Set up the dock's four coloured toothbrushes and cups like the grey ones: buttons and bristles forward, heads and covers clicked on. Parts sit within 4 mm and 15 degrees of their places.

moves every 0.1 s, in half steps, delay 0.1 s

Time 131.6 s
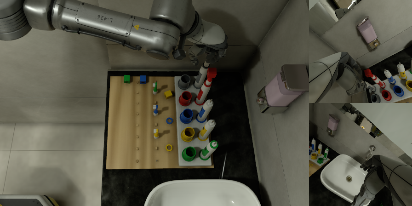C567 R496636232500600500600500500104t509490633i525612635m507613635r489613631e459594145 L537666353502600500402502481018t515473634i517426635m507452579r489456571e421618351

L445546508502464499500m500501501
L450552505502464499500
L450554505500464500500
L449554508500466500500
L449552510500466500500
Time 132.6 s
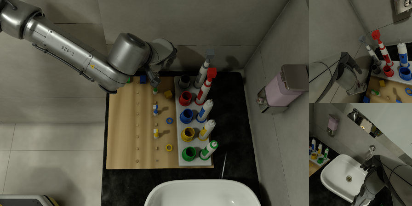C567 R496636232500600500600500500104t509490633i525612635m507613635r489613631e459595145 L511692359504600503432505427017t515473634i517426635m507453580r489456571e404629360

L447550516502464499500
L447548516503464501500
L447548516503466501500
L449546515503466501500
L447548516503464501500
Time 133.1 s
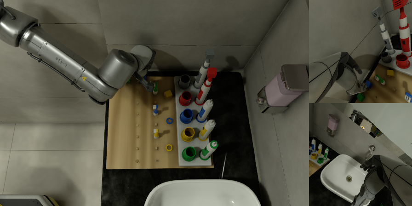C567 R496636232500600500600500500104t509490633i525612635m507613635r489613631e459594145 L498705364503600505459506409017t515473634i517426635m507453580r489456571e400636360

L449546515500464500500
L451544514500468500500e498526492
L457536513503472501500e501520493
L465528508503480501500
L475518505501488502500
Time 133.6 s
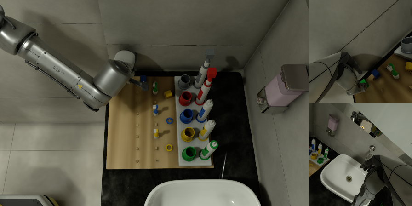C567 R496636232500600500600500500104t509490633i525612635m507613635r489613631e459594145 L485717368502600507487507401017t515473634i517426635m507453580r489456571e397642359

hold
L496500500500498500500
L499498498
hold
hold
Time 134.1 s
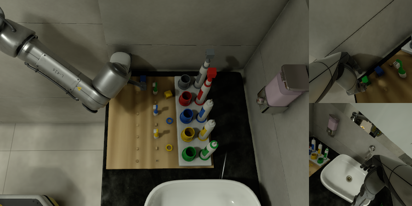C567 R496636232500600500600500500104t509490633i525612635m507613635r489613631e459595145 L482720369501600507493507401017t515473634i517426635m507453580r489456571e397644359

hold
L498506497
L498514497
L496522497
L497520499
L499516498
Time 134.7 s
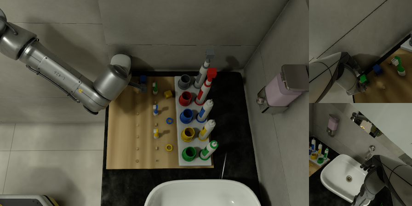C567 R496636232500600500600500500104t509490633i525612635m507613635r489613631e459595145 L482724369500600507493507401017t515473634i517426635m507453580r489456571e397645358

L499510498
hold
L496500497
hold
hold
Lt500499500
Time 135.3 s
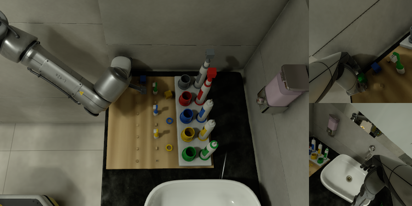C567 R496636232500600500600500500104t509490633i525612635m507613635r489613631e459595145 L482726369501600507492507401017t515473634i517426635m507453580r489456571e397647357

Lt501496500i500504500
hold
Lt501496500i500504500
Lt501497500i500504500
Li500504500
Lt500497500i500504500
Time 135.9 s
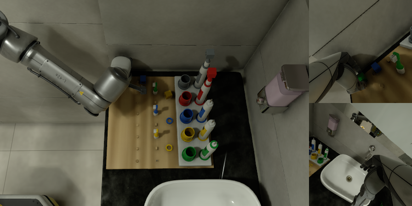C567 R496636232500600500600500500104t509490633i525612635m507613635r489613631e459595145 L482726369501600507492507401010t516468634i517431635m507453580r489456571e397647357

Lt500495499i500506498
Lt502480494i503520493m500500497r500500497
Lt504467486i506532485
L499494498t504463483i507534483m500500496r500500497
L499486498502502499500t504463483i507535483m500500497r500500497
L500476496502506499500t504464483i507535482m500500497r500500497
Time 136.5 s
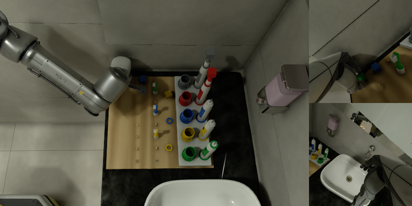C567 R496636232500600500600500500104t509490633i525612635m507613635r489613631e459595145 L483726369501600507492507401006t516466634i517434635m507453577r489456568e397647357

L506476490500518500500t504464483m500500497r500500497
L512482484500530500500t504464483m500500497r500499497
L515484482500536500500t504464483m500500497r500499497
L518484483500536500500t504464483m500500497r500499497
L517480486500536500500t504464483m500500497r500499497e494476510
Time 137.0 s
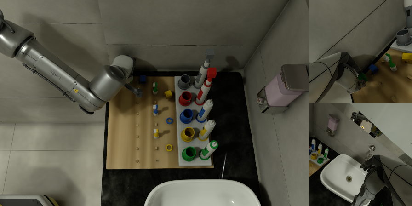C567 R496636232500600500600500500104t509490633i525612635m507613635r489613631e459595145 L485722367502600508474508404006t516465634i517433635m507453572r489455563e395643360

L516478488500536500500t504464483m500500497e497472511
L517476493499536498500t504464483m500499498r500499499
L517476493499536498500t504464483m500499498
L515474494499536498500t504464483
L515474494499536498500t504464483
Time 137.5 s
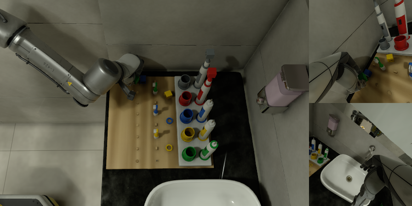C567 R496636232500600500600500500104t509490633i525612635m507613635r489613631e459595145 L490717364504600507445508417006t516465634i517433635m507452568r489454561e393637363

L515474494499536498500t504464483
L516474496500536500500t503464483
L516474496500536500500t503464483
L516474496499536498500t503464483
L515474494499536498500t503464483
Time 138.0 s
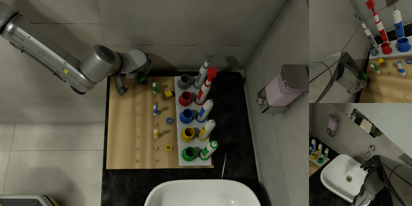C567 R496636232500600500600500500104t509490633i525612635m507613635r489613631e459595145 L495711363506600505421508439006t516465634i517433635m507452568r489454561e390630365

L517474493499536498500t503464483
L518476492500536500500t503464483
L518478492500534500500t503464483
L520480491500536500500t503464483
L519484489498536501500t503464484
